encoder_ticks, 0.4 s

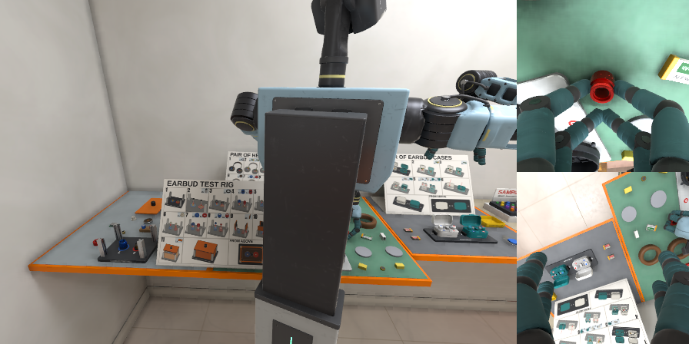R joints 109 94 -90 129 -79 105 127, 332 -361 380, 0 0 -100, 0 100 0, 112, tips 19 -66 131, 19 66 131, -19 66 131, -19 -66 131. L joints 54 -2 -101 70 -111 73 -6, 309 -86 21, -20 -2 -98, 10 -100 0, 19, tips 18 17 130, 19 -18 131, -19 -5 130, -19 5 130. Torso joints 847. Base. Camera -582 -98 590, 85 39 -35, 42 -91 0
3285,3116,1023,3519,1149,3245,3491,112,19,-66,131,19,66,131,-19,66,131,-19,-66,131,2659,2020,904,2848,785,2874,1974,19,18,17,130,19,-18,131,-19,-5,130,-19,5,130,847,0,0,2048

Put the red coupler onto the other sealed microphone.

3285,3116,1023,3519,1149,3245,3491,112,19,-66,131,19,66,131,-19,66,131,-19,-66,131,2695,2045,924,2928,800,2916,2012,4,18,4,124,19,5,120,-19,17,117,-19,-17,117,847,0,0,2048
